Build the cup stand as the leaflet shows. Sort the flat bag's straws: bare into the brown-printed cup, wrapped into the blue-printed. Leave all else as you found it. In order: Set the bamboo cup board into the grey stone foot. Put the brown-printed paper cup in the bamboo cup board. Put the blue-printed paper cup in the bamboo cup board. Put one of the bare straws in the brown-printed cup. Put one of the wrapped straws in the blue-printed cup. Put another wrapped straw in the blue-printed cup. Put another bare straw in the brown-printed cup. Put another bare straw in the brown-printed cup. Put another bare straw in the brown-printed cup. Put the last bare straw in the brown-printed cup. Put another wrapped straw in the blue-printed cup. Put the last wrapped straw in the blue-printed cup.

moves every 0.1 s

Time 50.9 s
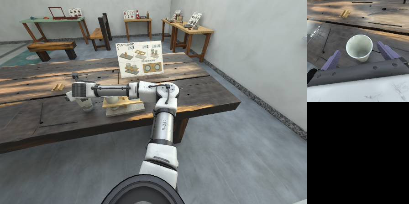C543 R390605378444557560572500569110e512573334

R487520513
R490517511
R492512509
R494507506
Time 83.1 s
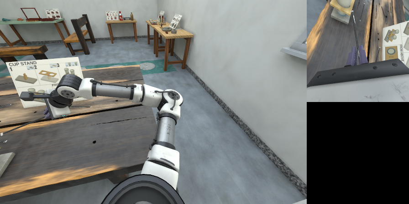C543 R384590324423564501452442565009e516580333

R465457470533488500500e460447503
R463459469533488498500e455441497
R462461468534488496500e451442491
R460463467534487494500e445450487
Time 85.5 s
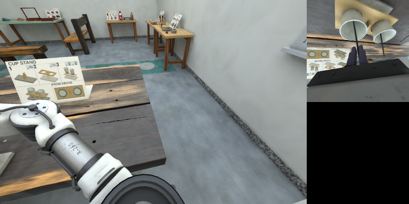C543 R318587287460581543427500432009e423561295

R500501500
hold
hold
R500500500500500500518
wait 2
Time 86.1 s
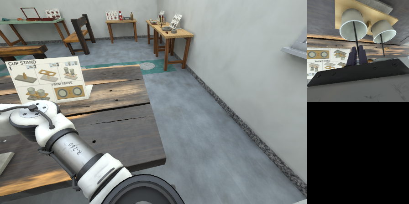C543 R318588287460581543427500431011e423561295

hold
hold
hold
R501497499
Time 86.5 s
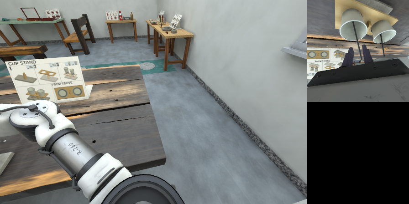C543 R318587287460581543427500432027e423561295

R503492497501500501500e504493502
R506484494502501503500e504489502
R510476492502502506500e508487506
R514471494499506509500
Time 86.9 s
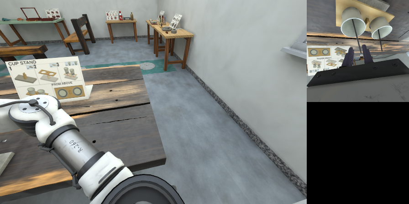C543 R322580284456577546426497433027e425557296

R518472500494511513500
R521479511488516516500
R525490525481520519500
R529500537476522519500e535521541
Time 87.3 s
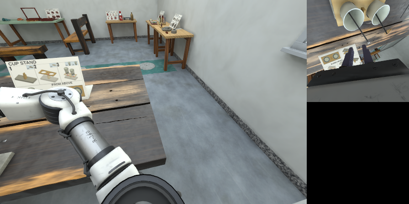C543 R331573291448574542416466457027e434558306

R532508546475523518500e542529543
R533513551475523517500e543534539
R533516553475522515500e544539534
R533518554476521513500e544541528
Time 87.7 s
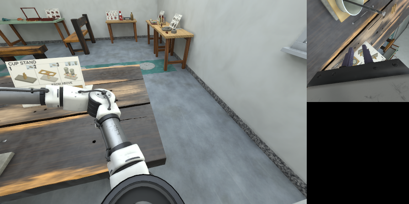C543 R345578312442575532421438502027e451572323

R533520553476520512500e543539522
R532521553476519511500
R531522554477519509500
R530522553477519508500
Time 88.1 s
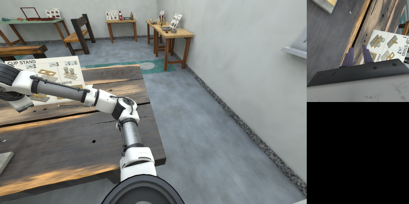C543 R358586335439575523438436545027e469588330

R530524552476520508500e532533503
R530526553476520507500e529531500
R530527553476519506500e524528498
R528529552476519505500e520524497
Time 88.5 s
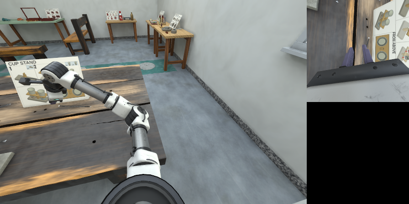C543 R371598357436576514462454580027e480602331

R527530551476519505500e516519497
R525532550477519504500
R523537549477519502500
R518539542479517501500
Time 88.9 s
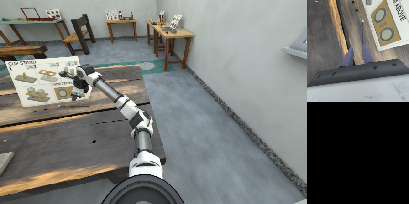C543 R380610375436576506486480597027e485609329

R512539534483514501500
R507533524489510501500
R503524515493506500500
R500514507
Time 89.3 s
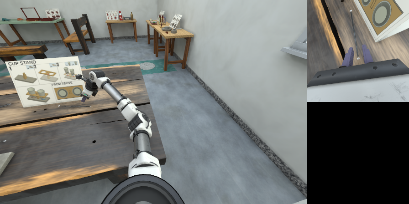C543 R384625387435576501501500600027e483612328

R499506502
hold
hold
hold
R497502499
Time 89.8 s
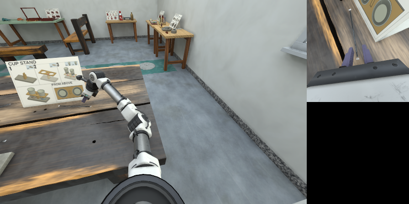C543 R384626387436576501501499600027e483612328

R494505498e499499500
R490511497
R487515497500501500500
R485519496
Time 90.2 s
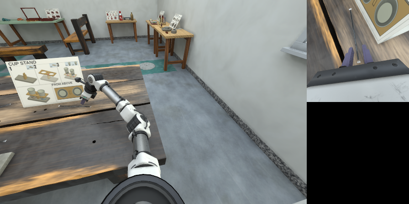C543 R381629386436577501501499600027e481613327

R487519496
R491517497
R495515499
R498510500
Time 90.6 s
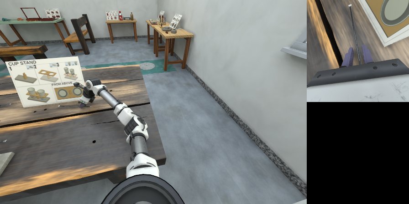C543 R376637385436577502502499600027e478616325

R499505500
R499505500
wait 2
R499505500500500500473
hold
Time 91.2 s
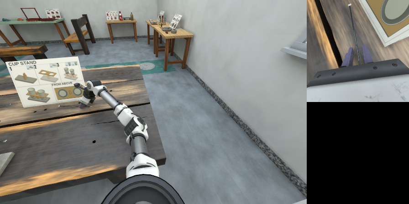C543 R375638385435576502502499600027e478616325

hold
R499505500500500499500
hold
hold
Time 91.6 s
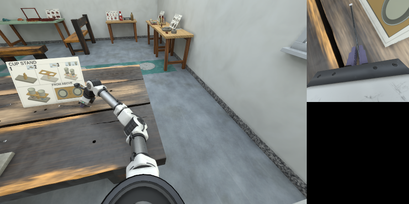C543 R375638385435576501502500600009e478616325

R500502501
R500496501
R500485501
R499473500
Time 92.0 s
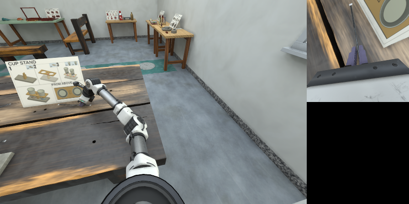C543 R375634385435576502502499600009e478615326

R500471500e500484507
R500477500
R501486500
R500494499
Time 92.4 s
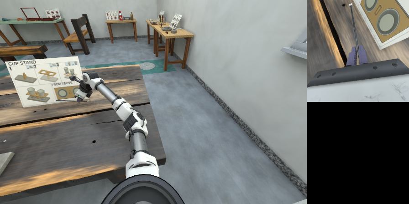C543 R375625385436576502502499600009e478610328

R500499500
hold
hold
R503495498503499500500
R508488497508497501500
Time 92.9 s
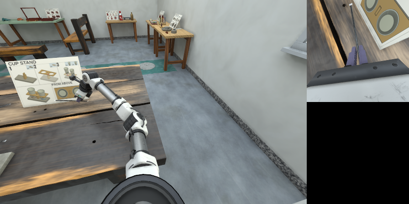C543 R375625385436576502502499600009e479610328

R517478495514495501500
R526470494519493500500
R536464494522492498500e536502503
R543460495523491496500e540496504
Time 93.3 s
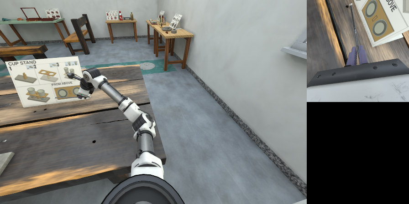C543 R384615382434574514494477597009e490613328

R549459496523492495500e541493503
R551460498522493494500e541492501
R553462500521493492500e540489500
R554463500520493491500e539485500
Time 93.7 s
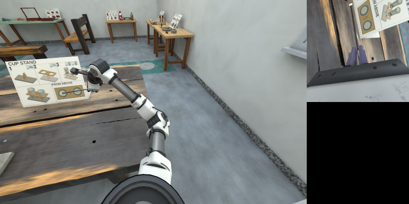C543 R407596381438571533479444580009e507609329

R555463501520494490500e539483498
R556463501519494489500e538480497
R556464502518495488500e538479495
R556465502517495487500e538478493
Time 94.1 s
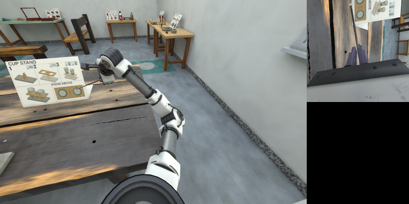C543 R431581382445568548464429560009e524602328

R556466502517495486500e536477491
R557466502516495485500e536476489
R557466502516496483500
R557466502515496482500
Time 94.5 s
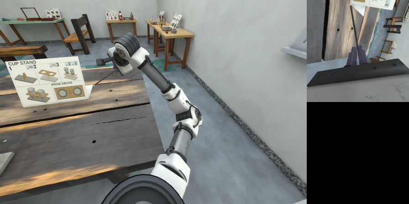C543 R455566382456566561444427538009e539592324

R558466502514496482500e531474484
R558467503513496481500e532474481
R558467503512497480500
R558468502511497479500
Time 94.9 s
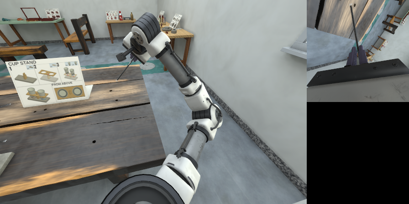C543 R476554383468563571426437523009e552582316

R559468502510497477500e526473477
R560468502509497476500e525472475
R560469502508497475500e523473474
R559471502506498475500e520474474
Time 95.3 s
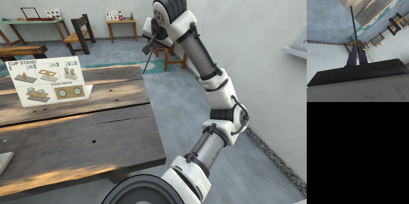C543 R504539384487560579406467510009e563571306

R554475502505498476500
R546480501503498479500
R533487501502499485500
R521493501501500490500
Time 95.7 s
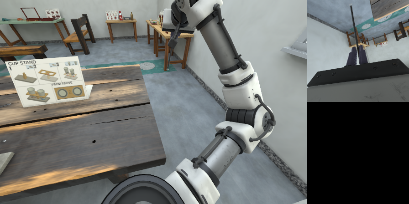C543 R524530385502558582400495506009e568563298

R510497500
R503499500
hold
hold
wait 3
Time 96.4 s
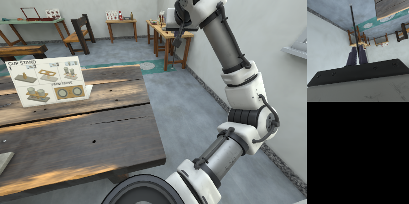C543 R526529385505557582400499507009e569563297

hold
B500501500
B499503501
B499505501
B498508502
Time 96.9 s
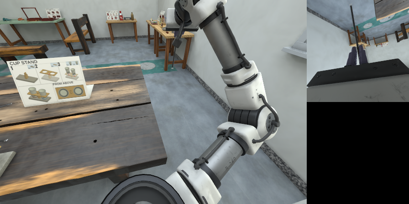C543 R526529385505557582400499507009e569563297

B498510503
B497513503
B496516504
B496518504
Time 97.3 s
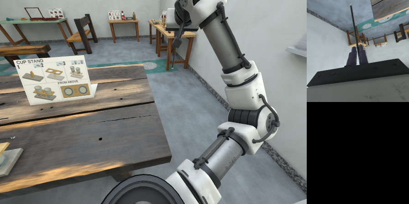C543 R526529385505557582400499507009e570563297

B495521505
B495523506
B494526507
B494528507
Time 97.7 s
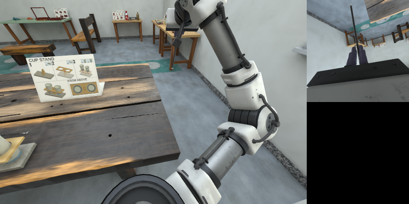C543 R526529385505557582400499507009e569563297

B493530507
B492531508
B492533508
B492536509
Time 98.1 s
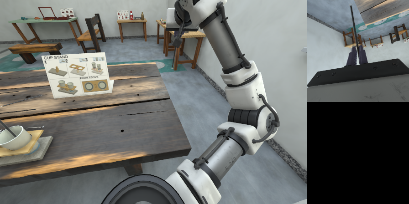C543 R526529385505557582400499507009e571563298

B491538509
B491539510
B490540510
B490542510
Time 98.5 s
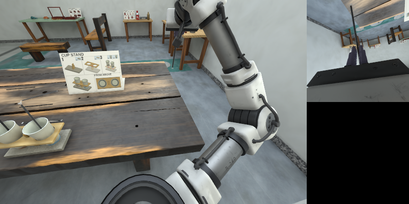C543 R526529385505557582400499507009e571563298

B490543511
B490544511
B489545511
B489546511
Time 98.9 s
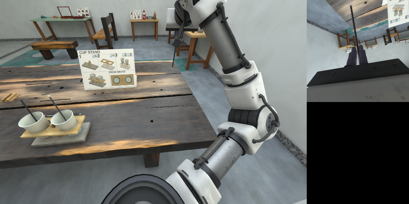C543 R526529385505557582400499507009e571563298

B489547512
B489547512
B489547512
B489547512
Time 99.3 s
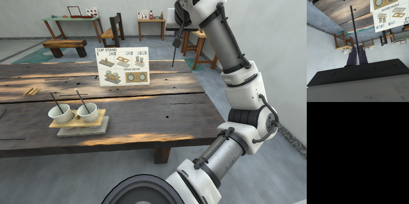C543 R526529385505557582400499507009e571563298

B488547512
B488547512
B489547511
B489547511
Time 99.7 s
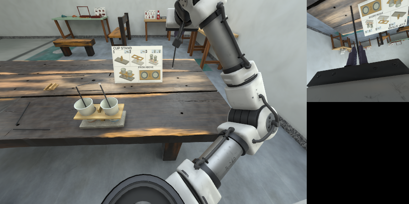C543 R526529385505557582400499507009e571563298

B489546511
B489545512
B490544511
B490543511
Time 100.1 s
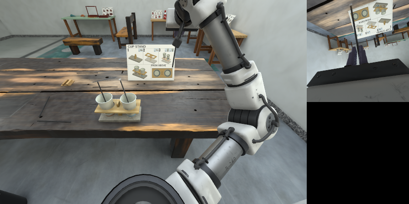C543 R526529385505557582400499507009e571563298

B490542510
B490540510
B491539510
B492537509
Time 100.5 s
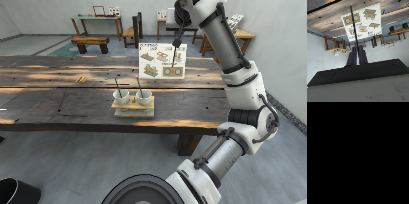C543 R526529385505557582400499507009e571563298

B492536509
B492534508
B492532508
B493530507
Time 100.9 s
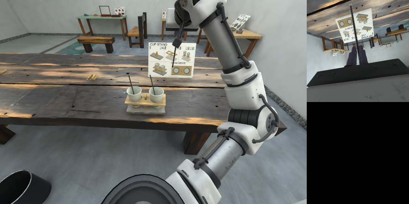C543 R526529385505557582400499507009e571563298

B494528507
B494525507
B494523506
B495521505
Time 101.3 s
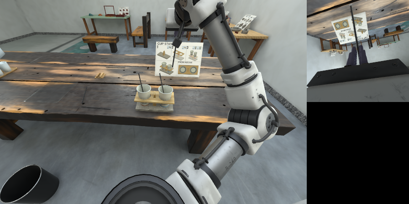C543 R526529385505557582400499507009e570563298

B496518504
B497515504
B497513503
B498511503
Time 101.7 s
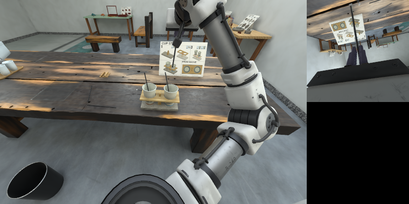C543 R526529385505557582400499507009e569563297

B498508502
B499505501
hold
hold
hold
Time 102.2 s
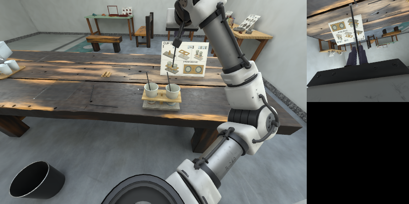C543 R526529385505557582400499507009e569563297

R501507500
R502516500
R505530501e509520493
R507541501
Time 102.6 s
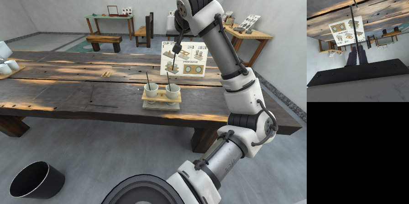C543 R527536385505557582400499507009e571568296

R507551502
R506557503499500500500e507542489
R503555504498500500500e505539489
R502552503498500500500e503534489
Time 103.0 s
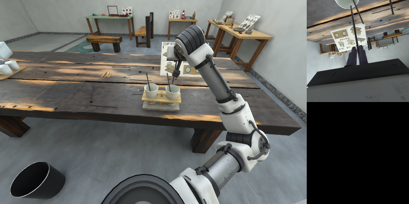C543 R529557386505558582400500507009e574586291

R500548504497500501500e501529491
R500545505495500501500
R500541507493500501500
R501537508491500500500
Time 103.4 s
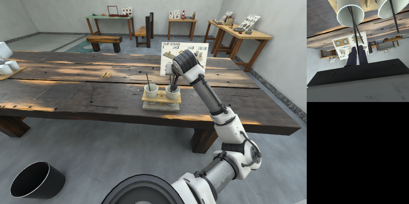C543 R530579389505563577400499507009e574597289

R500531508491500500500
R500523507493500500500
R500515505495500500500e499498503
R501508503497500501500e500498501
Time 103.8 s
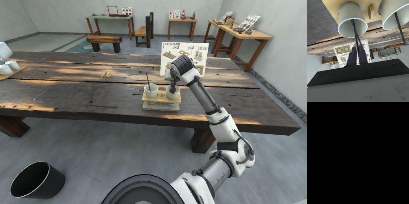C543 R530589391504571570400500507009e572599291

R501503501
hold
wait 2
R500500500500500500518
hold
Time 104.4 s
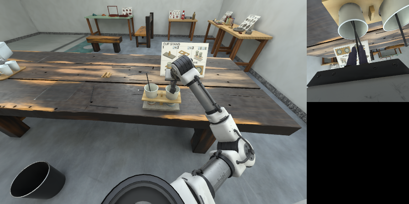C543 R530590392504572570400499507009e572599291

hold
hold
hold
hold
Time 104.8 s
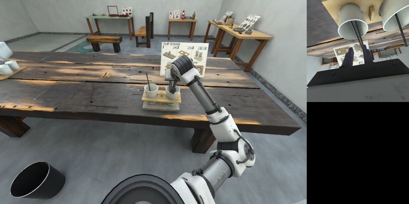C543 R530590392504572570400499507027e572599291

R499497499
R499492496502500499500
R499485492503499499500
R499477488505498498500
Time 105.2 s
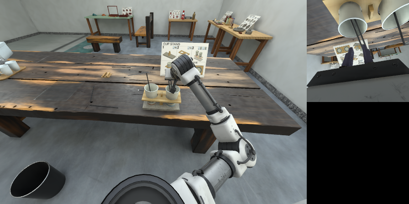C543 R530588391504570571400499507027e572598290

R495472485506494494500
R490472485505489488500e507483494
R482478489503483482500e506478497
R473486493502478477500e503476501
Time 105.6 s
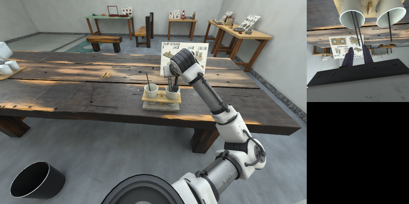C543 R525576384503564577402515491027e575592288

R462494497501474473500
R453501500501473471500
R446506502501472471500
R442509503501472471500e486476524
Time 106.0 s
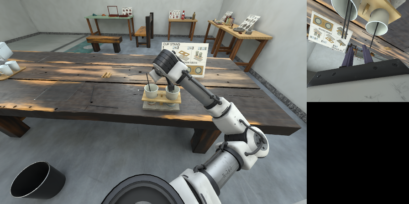C543 R510575384500562578421548461027e573583294

R440512504502473471500e482474526
R438514505503474471500e478472528
R437515505503474472500
R437516505503474472500
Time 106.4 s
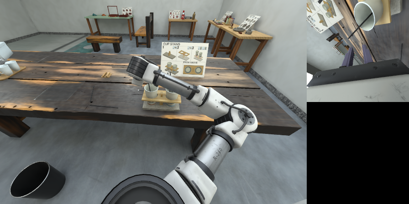C543 R481581386495561579475576440027e563571306

R437518506503475473500
R437518506503475473500e460476530
R437519507504476473500e458477528
R438519507505476473500e453481527
